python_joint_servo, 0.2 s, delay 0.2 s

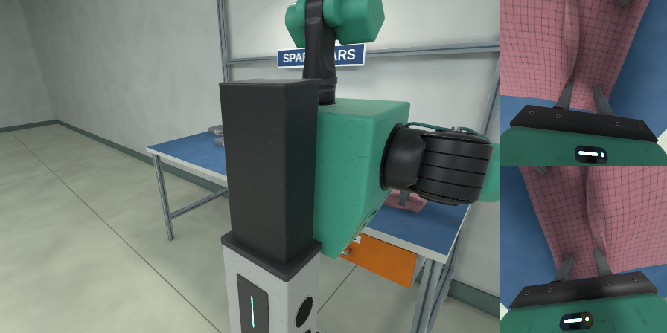R joints 74 30 -87 101 73 -87 -20, 562 -89 815, 4 0 -100, 100 1 4, 40. L joints 75 25 -89 99 74 -87 -14, 557 53 815, 3 0 -100, -100 -3 -3, 40. Torso joints 581. Base. Camera -487 -314 1332, 67 65 -36, 69 -73 -5
right.servo_j([1.289, 0.523, -1.513, 1.768, 1.276, -1.522, -0.341])
right.gripper.move(0.040)
left.servo_j([1.317, 0.442, -1.552, 1.735, 1.298, -1.511, -0.244])
left.gripper.move(0.040)
torso.move(0.581)
base.move(0.000, 0.000, 0.000)

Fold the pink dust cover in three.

right.servo_j([1.290, 0.515, -1.512, 1.740, 1.271, -1.515, -0.362])
right.gripper.move(0.054)
left.servo_j([1.319, 0.435, -1.548, 1.704, 1.301, -1.508, -0.268])
left.gripper.move(0.053)
